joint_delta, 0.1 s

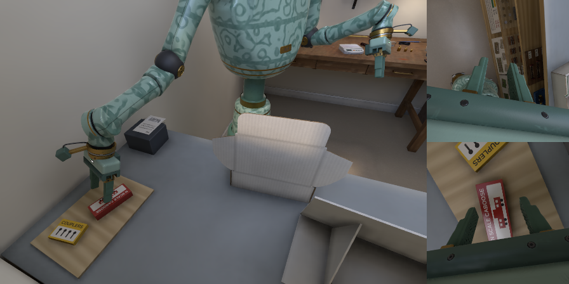R joints -5 27 59 65 34 -77 38, 157 -737 67, 8 -36 -93, -97 -23 0, 66. L joints -5 12 10 125 68 -113 51, 377 269 211, 44 -27 -85, 9 -93 34, 32. Torso joints 534. Base. Camera 671 -684 559, -64 42 -64, 58 82 -4

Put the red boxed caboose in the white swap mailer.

R503503495485496513496500 L500500500500500500500501 B500500500
